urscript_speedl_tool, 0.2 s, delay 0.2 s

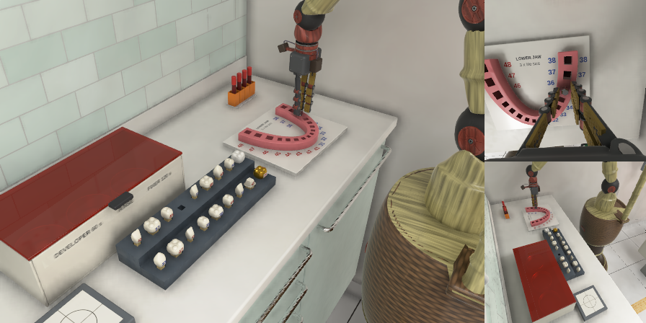R 180 643 1194, 0 100 0, 64 0 77, 25. Camera 710, 0 58 82, 100 0 0

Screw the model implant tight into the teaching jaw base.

speedl(in_tool([0.001, 0.001, -0.002, 0.01, 0.00, -2.09]), a=5)
rq_move(206)
